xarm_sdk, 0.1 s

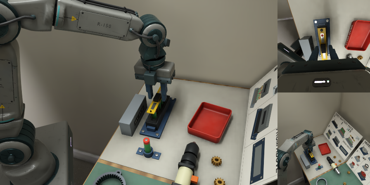R 515 18 93, 0 0 -100, 81 -58 1, 34. Camera 385 -561 604, 10 77 -63, 97 -23 -13
arm.set_servo_cartesian([515.3, 18.2, 93.3, 179.7, 0.0, 54.2])
arm.set_gripper_position(265)

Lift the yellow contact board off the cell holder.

arm.set_servo_cartesian([515.5, 18.2, 93.0, 179.7, 0.0, 54.2])
arm.set_gripper_position(95)
